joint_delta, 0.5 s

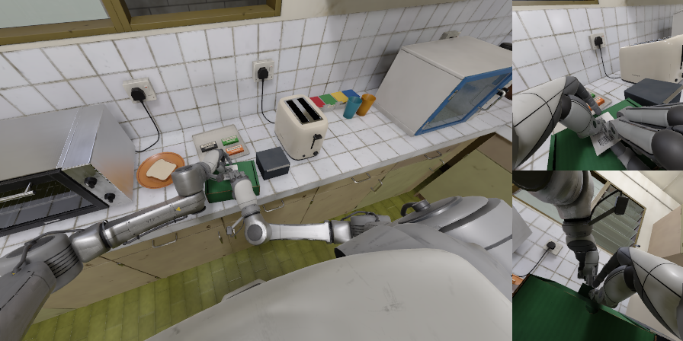R joints 11 30 -63 95 -88 -69 120, 541 -105 103, 91 3 -41, 41 -9 91, 0, tips 16 38 134, 18 61 135, 7 47 74, -11 45 66. L joints 46 27 -78 98 -2 -39 92, 598 -116 94, 10 -49 -87, -89 36 -30, 3, tips 16 -37 134, 17 -67 135, 7 -47 80, -11 -43 71. Torso joints 848. Base. Head -23 53. Camera 122 -29 693, 56 -24 -80, -39 -92 0

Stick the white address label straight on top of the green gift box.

R500500500500501500500509t499493500i499505500m500500504r500499505 L496497499494497503500515t498516503i500501500m500500500r500500500 B500500500 E500500
